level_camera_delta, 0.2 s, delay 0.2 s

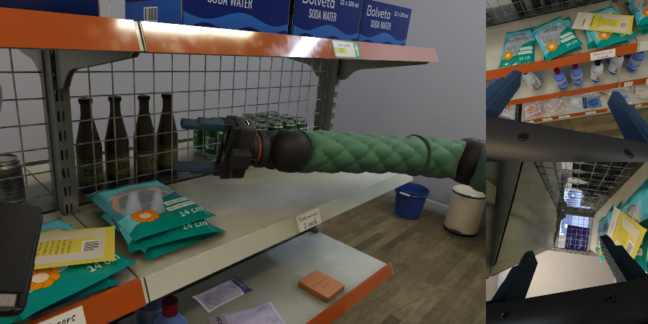R -93 177 634, -94 -8 -33, -18 94 28, 80. L -149 74 94, -55 59 59, 83 33 45, 110. Camera 370, 2 30 95, 100 -6 0

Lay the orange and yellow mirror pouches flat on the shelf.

R435505530483529483500 L500500500500500500500
